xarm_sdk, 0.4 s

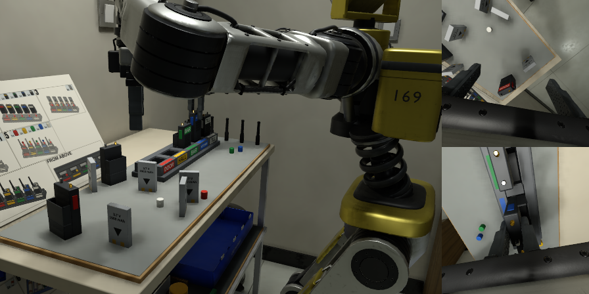R 548 -154 937, 0 0 -100, 99 16 0, 19. L 350 335 1039, 0 0 -100, -64 76 0, 110. Base. Camera -106 835 1180, 47 -84 -28, -87 -50 4
right.set_servo_cartesian([547.5, -154.2, 936.7, -179.9, 0.2, 99.4])
right.set_gripper_position(148)
left.set_servo_cartesian([350.2, 335.3, 1039.5, -180.0, 0.0, -139.9])
left.set_gripper_position(850)
base.move(0.0, 0.0, 0.0)

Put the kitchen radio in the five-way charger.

right.set_servo_cartesian([547.2, -154.3, 926.4, -180.0, 0.2, 99.4])
right.set_gripper_position(73)
left.set_servo_cartesian([350.3, 335.1, 1039.7, -180.0, 0.1, -139.9])
